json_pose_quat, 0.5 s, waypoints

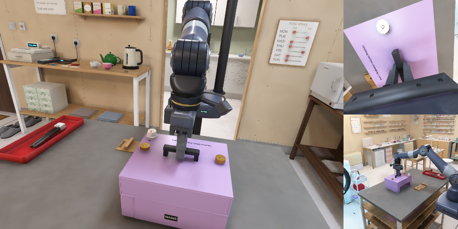R 690 43 1021, -1 0 -100, 100 1 -1, 15. Base. Camera 1094 84 1290, -91 -16 -39, -20 98 6
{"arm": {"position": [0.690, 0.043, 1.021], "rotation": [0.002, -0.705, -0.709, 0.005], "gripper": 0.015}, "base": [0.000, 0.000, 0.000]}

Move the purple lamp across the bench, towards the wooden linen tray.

{"arm": {"position": [0.689, 0.043, 1.024], "rotation": [0.000, -0.705, -0.709, 0.003], "gripper": 0.006}}
